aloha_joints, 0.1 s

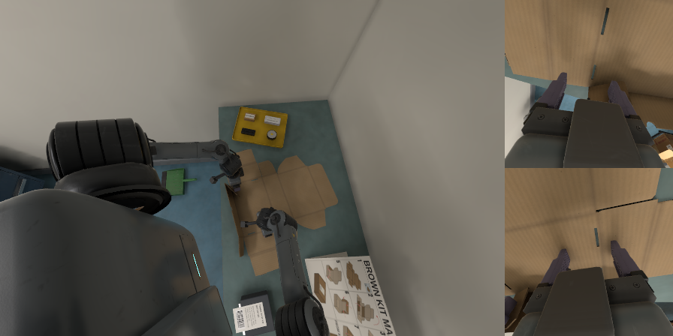R joints 33 -12 -93 44 -49 -43 138, 269 111 815, 0 0 -100, -12 -99 0, 80. L joints -24 35 -7 95 -48 -52 57, 225 353 848, 0 0 -100, -14 -99 0, 80. Torso joints 672. Base. Head 66 69. Camera 183 50 1779, 15 33 -93, 91 -41 0
[-0.425, 0.607, -0.127, 1.655, -0.842, -0.902, 0.987, 0.85, 0.572, -0.210, -1.630, 0.775, -0.847, -0.742, 2.415, 0.85, 0.672, 0.000, 0.000, 0.000, 1.153, 1.200]

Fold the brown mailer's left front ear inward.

[-0.399, 0.596, -0.117, 1.640, -0.871, -0.909, 1.004, 0.85, 0.562, -0.234, -1.646, 0.711, -0.808, -0.714, 2.379, 0.85, 0.670, 0.000, 0.000, 0.000, 1.151, 1.200]
